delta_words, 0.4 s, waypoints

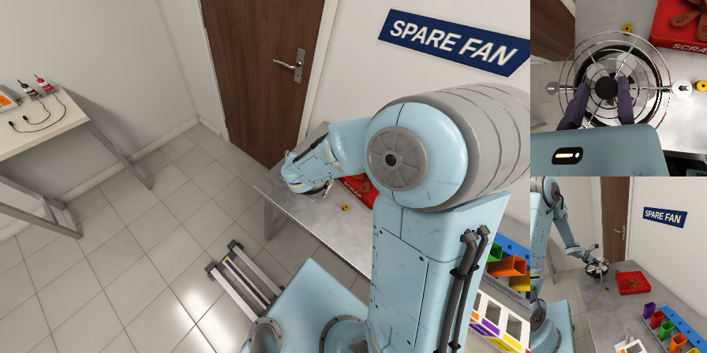R 170 531 405, 41 66 63, 83 1 -55, 42. Camera 660, 0 83 56, 100 0 0

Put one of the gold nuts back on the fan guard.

R right 18 up 29 away 14 tipnear 4 cw 1 tipleft 3 close 6
